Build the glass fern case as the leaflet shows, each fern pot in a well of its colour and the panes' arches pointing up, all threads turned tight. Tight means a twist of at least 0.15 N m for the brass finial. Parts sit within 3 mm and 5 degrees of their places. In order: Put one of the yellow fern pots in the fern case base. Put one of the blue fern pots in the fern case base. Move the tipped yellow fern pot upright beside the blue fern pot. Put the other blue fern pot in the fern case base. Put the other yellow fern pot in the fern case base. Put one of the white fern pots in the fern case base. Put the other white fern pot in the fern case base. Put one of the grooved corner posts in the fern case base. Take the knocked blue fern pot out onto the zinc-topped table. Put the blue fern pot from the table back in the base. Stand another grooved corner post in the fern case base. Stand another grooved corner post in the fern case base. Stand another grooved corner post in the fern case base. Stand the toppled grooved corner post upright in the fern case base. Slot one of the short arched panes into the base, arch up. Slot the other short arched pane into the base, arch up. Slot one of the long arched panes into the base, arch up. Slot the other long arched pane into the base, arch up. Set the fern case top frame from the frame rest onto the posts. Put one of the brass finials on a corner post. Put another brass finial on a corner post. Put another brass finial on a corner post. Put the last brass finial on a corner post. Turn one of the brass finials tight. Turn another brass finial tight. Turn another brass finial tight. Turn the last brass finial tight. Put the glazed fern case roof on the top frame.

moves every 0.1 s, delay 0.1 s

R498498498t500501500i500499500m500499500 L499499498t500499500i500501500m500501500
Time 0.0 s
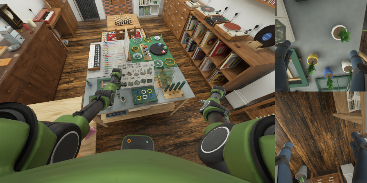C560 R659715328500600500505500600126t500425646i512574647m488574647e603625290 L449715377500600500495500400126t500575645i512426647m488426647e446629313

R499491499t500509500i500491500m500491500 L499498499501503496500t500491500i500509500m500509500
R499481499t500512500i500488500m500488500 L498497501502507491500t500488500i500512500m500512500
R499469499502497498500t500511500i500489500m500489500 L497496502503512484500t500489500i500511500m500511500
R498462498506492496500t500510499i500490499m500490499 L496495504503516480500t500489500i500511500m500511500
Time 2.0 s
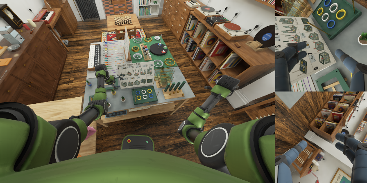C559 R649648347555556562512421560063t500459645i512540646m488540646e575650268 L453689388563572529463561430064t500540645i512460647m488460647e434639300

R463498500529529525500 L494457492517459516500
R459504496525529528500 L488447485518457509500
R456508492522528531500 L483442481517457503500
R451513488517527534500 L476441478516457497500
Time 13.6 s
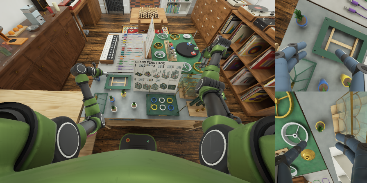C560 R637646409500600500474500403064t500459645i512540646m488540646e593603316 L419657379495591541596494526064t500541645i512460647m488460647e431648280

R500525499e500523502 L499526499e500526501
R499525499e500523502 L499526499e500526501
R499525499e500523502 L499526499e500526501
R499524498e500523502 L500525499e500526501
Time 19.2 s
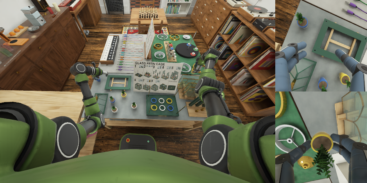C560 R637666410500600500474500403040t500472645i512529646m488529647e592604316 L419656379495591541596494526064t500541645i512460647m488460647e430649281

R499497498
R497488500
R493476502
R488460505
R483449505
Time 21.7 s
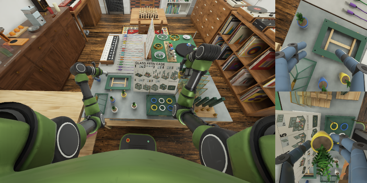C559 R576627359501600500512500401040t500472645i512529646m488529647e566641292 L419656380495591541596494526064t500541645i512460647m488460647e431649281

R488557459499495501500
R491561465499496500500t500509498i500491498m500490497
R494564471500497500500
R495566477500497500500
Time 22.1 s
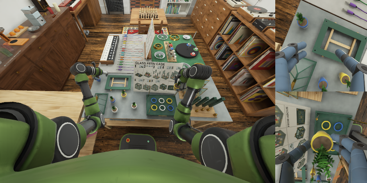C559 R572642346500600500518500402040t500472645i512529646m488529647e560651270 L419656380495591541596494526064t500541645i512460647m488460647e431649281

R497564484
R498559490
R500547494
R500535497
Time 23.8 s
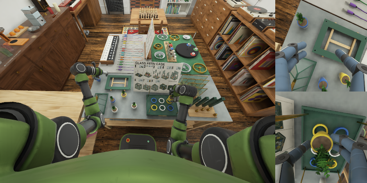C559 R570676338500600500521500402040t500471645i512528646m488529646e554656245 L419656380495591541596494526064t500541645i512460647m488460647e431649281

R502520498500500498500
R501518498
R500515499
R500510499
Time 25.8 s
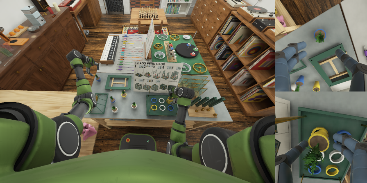C560 R571681338503600499521499402055t500462645i512535646m488535646e554656242 L394665402500600501554499584064t500541645i512460647m488460647e417629308

R500441498500498500500t500501500
R497440494502496498500
R493445489503494496500
R490457484504491494500
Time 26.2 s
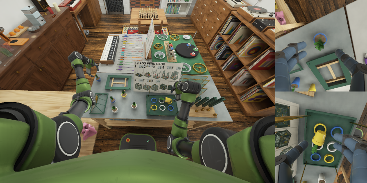C559 R571663338504600500523500403056t500463645i512536647m488535646e556655251 L392670403501600500550500587064t500541645i512460647m488460647e417627309

R489470483505490494500 L501499498
R493484487503492496500
R496493492
R499498497500498499500
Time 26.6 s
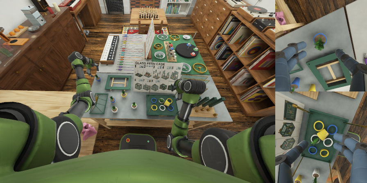C559 R568651333509599506532503405056t500463645i512536647m488535646e556655251 L393670403500600500550500587064t500541645i512460647m488460647e417628309

hold
hold
R501500499
hold
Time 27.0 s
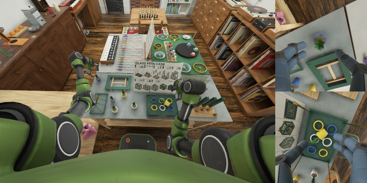C559 R567650333511599507535503406056t500463645i512536647m488535646e555655251 L393670403500600500550500587064t500541645i512460647m488460647e417628309

hold
R501500498 L501498499
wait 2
R501500499 L500506498
L499516497
L499529496
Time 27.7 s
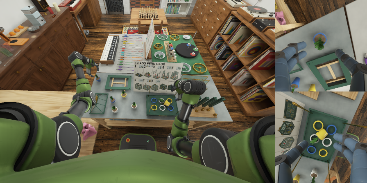C559 R567651332511599507535503406056t500463645i512536647m488535646e555655251 L393670403500600500550500587064t500541645i512460647m488460647e417628309

L499537497
L500540498
L500537499
L501531499
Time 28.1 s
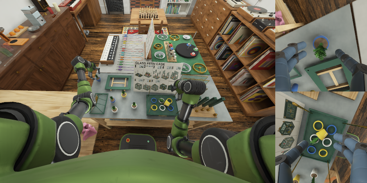C559 R568651332511599507535503406056t500463645i512536647m488535646e555655251 L392681403500600500550500587064t500541645i512460647m488460647e417629308

L501523499
L501514499
hold
hold
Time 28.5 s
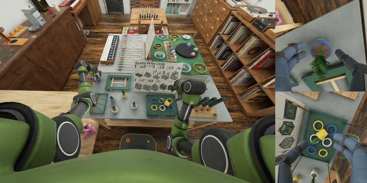C559 R567651332511599507535503406056t500463645i512536647m488535646e555655251 L392691403500600500550500587064t500541645i512460647m488460647e417629308

hold
Lt500496500i500504500m500504500
Lt500488500i500512500m500512500
Lt500488500i500512500m500512500
Lt500488500i500512500m500512500
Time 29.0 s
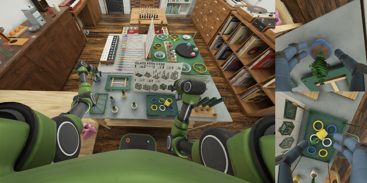C559 R567651332511599507535503406056t500463645i512536647m488535646e555655251 L392691403500600500550500587057t500537646i512463647m488463647e417629308

Lt500498500i500502500m500502500
Lt500496499i500503499m500503499
Lt500491497i500505498m500506498
Lt500489497i500507498m500508498
hold
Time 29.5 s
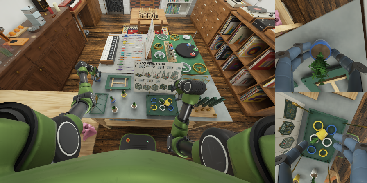C559 R567651332511599507535503406056t500463645i512536647m488535646e555655251 L392691403500600500550500587042t500530646i512471647m488471647e417629308

Lt500490497i500509498m500509498
hold
hold
R501498499 L500497499
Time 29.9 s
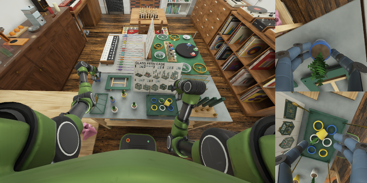C559 R567651332511599507535503406056t500463645i512536647m488535646e555655251 L392691403500600500550500587040t500528645i512471646m488471646e417629308

R501494499e500494501 L500492499e500494501
R501486499e500487501 L500484499e500486501
R501477499e500479501 L501476499e500478501
R501470498e501474504 L501469498e501474501
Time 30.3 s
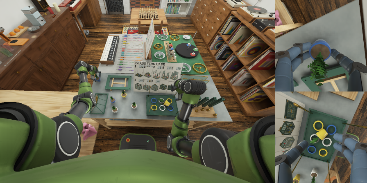C560 R568650332511599507535503406056t500463645i512536647m488535646e556655251 L392691403500600500550500587040t500528645i512471646m488471646e417629308

R501467498e501472506 L501466498e501473501
R500469499e501473505 L501467499e500472501
R500471499e501473503 L501470499e500472501
R500473499e500473501 L501472499e500472502
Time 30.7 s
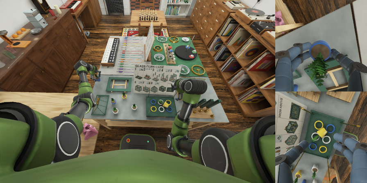C559 R568649332511599507535503406056t500463645i512536647m488535646e556655252 L392689403500600500550500587040t500528645i512471646m488471646e417629307

R501473499e500473501 L501472499e500472501
R501473499e500473501 L500473499e500472501
R501474499e500473500 L500473499e500472501
R501474499e500473500 L500473499e500472501
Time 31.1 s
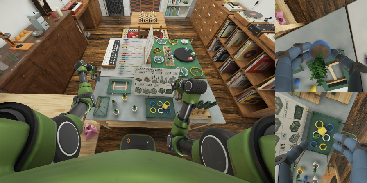C559 R568649332511599507535503406056t500463645i512536647m488535646e556655252 L392689403500600500550500587040t500528645i512471646m488471646e417629307

R501473499e500473501 L501472499e500472501
R501473499e500473501 L501472499e500472501
R501475499e500473499 L501474499e500472501
R500480499e499474495 L501479499e500472502
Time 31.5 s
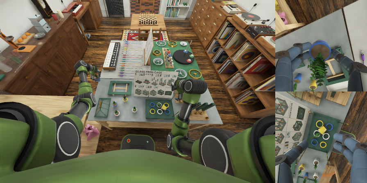C559 R568649332511599507535503406056t500463645i512536647m488535646e556654252 L392689403500600500550500587040t500528645i512471646m488471646e417628307

R500487498e499481495 L501486498e500479502
hold
R501498498
L500498499
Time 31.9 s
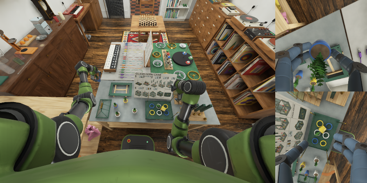C559 R567651332511599507535503406056t500463645i512536647m488535646e555655251 L392691403500600500550500587040t500528645i512471646m488471646e417629308

hold
hold
hold
L501498488
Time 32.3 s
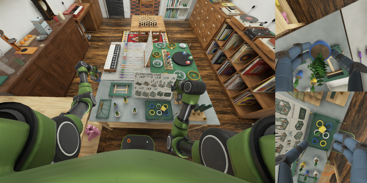C559 R568651332511599507535503406056t500463645i512536647m488535646e555655251 L392691402500600500550500587040t500528645i512471646m488471646e417629307

L503498477500502501500
L512499463500505501500
L523499454500508500500
L537500450500510500500
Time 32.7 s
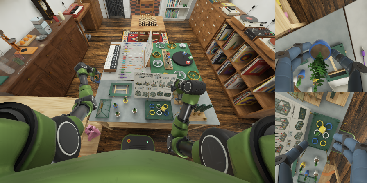C560 R568651332511599507535503406056t500463645i512536647m488535646e555655250 L393691398500600500551500586040t500528645i512471646m488471646e419634302

L546500450500512500500
L553501453500513500500
L557501456499514500500
L560502460499514499500
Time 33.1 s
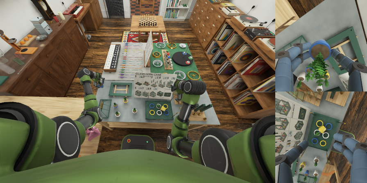C559 R568651332511599507535503406056t500463645i512536647m488535646e555655251 L406691381499600501562500578040t500528645i512471646m488471646e427646287

L562501463499514499500
L563502465499514499500
L563502466500514500500
L564502468500514500500
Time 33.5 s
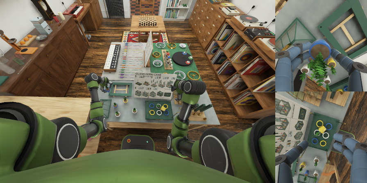C559 R568651333511599507535503406056t500463645i512536647m488535646e555655251 L426692369500600500574500568040t500528645i512471646m488471646e436652274

L565502470500514500500
L565502472499514499500
L565503474499514499500
L566503475499514499500
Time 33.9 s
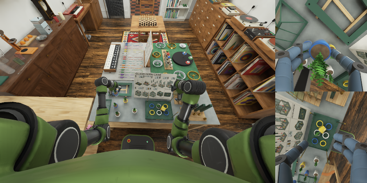C559 R567651333511599507535503406056t500463645i512536647m488535646e555655251 L445693360499600501583501556040t500528645i512471646m488471646e441654265

L567503477500514499500
L567503478500514499500
L567504479500514499500
L567505480500514499500
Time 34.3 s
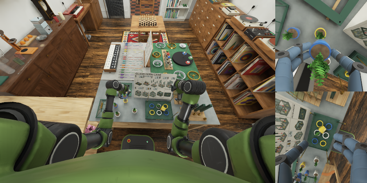C559 R567651333511599507535503406056t500463645i512536647m488535646e555655251 L470694351499600500591501540040t500528645i512471646m488471646e444655260

L568506482500514499500
L568506484500514499500
L569507485500514499500
L569508487500513499500
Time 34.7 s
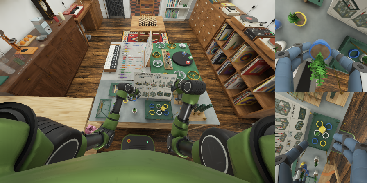C559 R567651333511599507535503406056t500463645i512536647m488535646e555655251 L492696345499600500597501525040t500528645i512471646m488471646e447655260

L568510489500513499500t500491498m500510497
L568512490500513499500
L566515492500513499500
L561519494500512499500
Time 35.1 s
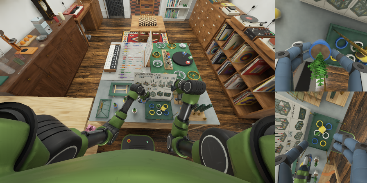C559 R567651333511599507535503406056t500463645i512536647m488535646e555655251 L515700342499600500600501510040t500528645i512471646m488471646e454653266

L551523496500510499500
L534525497
L518523499
L506516499501501499500
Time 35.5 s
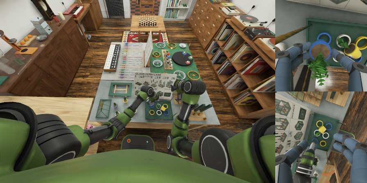C559 R567651333511599507535503406056t500463645i512536647m488535646e555655251 L532706340499600500600501498040t500528645i512472646m488471646e462650272

hold
hold
hold
L499499500500500500500
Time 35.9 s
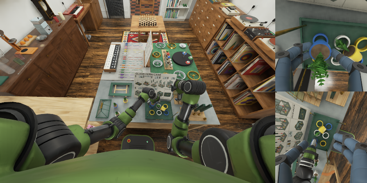C559 R567651333510599507535503406056t500463645i512536647m488535646e555655251 L535712340500600500600500497040t500528645i512472646m488471646e463650273

hold
hold
L499506499
L499513499501500501500
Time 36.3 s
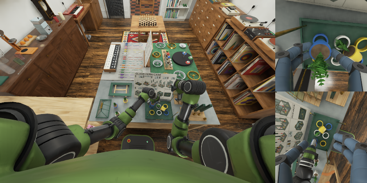C559 R567651333510599507535503406056t500463645i512536647m488535646e555655251 L535712340500600500600500497040t500528645i512472646m488471646e463650273

L499517499
L500517500
L500514500
L500512500
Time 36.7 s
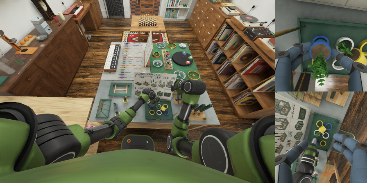C559 R567651333510599507535503406056t500463645i512536647m488535646e555655251 L535717340498600501600502497040t500528645i512472646m488471646e464650273

L499508499
hold
hold
hold
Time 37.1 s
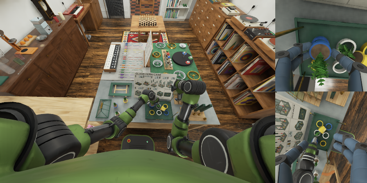C559 R567651333510599507535503406056t500463645i512536647m488535646e555655251 L535720340499600501600501497040t500528645i512472646m488471646e464649274

hold
hold
hold
L498500500
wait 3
R502497502500495495500t500498500i500502500m500503500 L499499499t500493499i500507499m500507499
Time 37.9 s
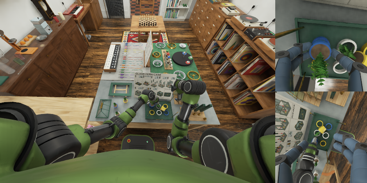C559 R567651333510599507535503406056t500463645i512536647m488535646e555655251 L535720340499600501600501497040t500528645i512472646m488472646e464649274

R506495506500490490500 Lt500498500i500502500m500502500
R510494512500482482500 Lt500501500i500499500m500499500
R513496516499476476500 Lt500502500i500498500m500498500
R514496521499470471500 Lt500503500i500497500m500497500
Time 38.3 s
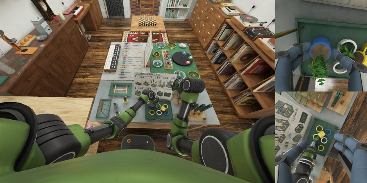C559 R570650335522597509546497411059t500461645i512537647m488538646e555655253 L535720340499600501600501497042t500530645i512470647m488470646e464649274

R513496524498467469500 L499497499t500504500i500496500m500496500
R509495527498465469500 L499490499t500506500i500495500m500495500
R505494528497464469500 L499479499
R501494529497463470500 L500465499i500497500
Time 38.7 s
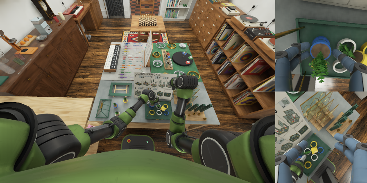C559 R575648344549585520571475434060t500461645i512537647m488538646e554655257 L535719340499600501600501497051t500535645i512466646m488466646e464650274

R497493531497463470500 L498453499
R492493532496463471500 L491444496499499500500
R487493532496463471500 L480442493499497501500
R481494532495462472500 L463450488498495501500
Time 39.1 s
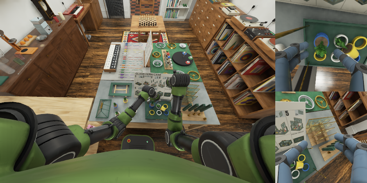C559 R575646355562567541578446469060t500461645i512537647m488538646e553654259 L534703340499600501600501497055t500537645i512464646m488465646e463650272

R477496531495462472500 L449462483498493502500
R472497529494461473500 L438476479497491502500
R468499528493461473500 L433484478497490503500
R465501525493461474500 L431491477497490503500
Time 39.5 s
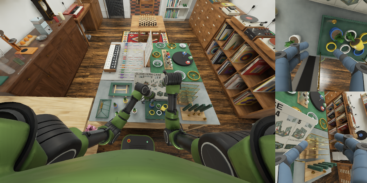C559 R567644366558550564563422505060t500461645i512537647m488538646e552654261 L518691335498600499600502505055t500537645i512464646m488465646e455653266

R462503523492461474500 L431495477497490503500
R460507520492461474500 L431499477497490503500
R457509517491461475500 L431501477497490503500
R456512514490461475500 L431502477497490503500
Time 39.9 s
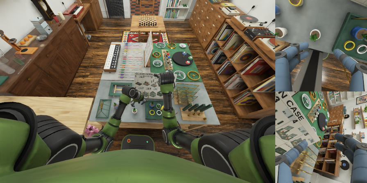C559 R554646375538542582528410533060t500461645i512537647m488538646e550653263 L495689328496600495598505517055t500537645i512464646m488465646e446656253

R454513510490460476500 L431503476497490502500
R454516506489460476500 L431505477497490502500
R454519501488460476500 L432506477497490503500
R455521497488461476500 L435506478497491503500
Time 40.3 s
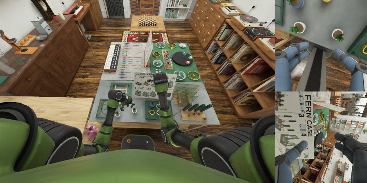C559 R539651379511546588483413547060t500461645i512537647m488538646e548653265 L472690320495600492596507528055t500537645i512464646m488465646e441656240

R456523493487461477500 L440506479497492503500
R458525489486461477500 L450505483497493502500
R460526485486461477500 L462504487498494502500
R464527481485461477500 L477503492
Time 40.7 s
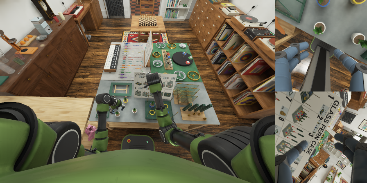C559 R525658377489557582446428543060t500461645i512537647m488538646e546653266 L455692315494599488593510536055t500537645i512464646m488465646e444654231

R467527478485461478500
R470526475484462478500
R474526473483462478500
R478525470482462477500
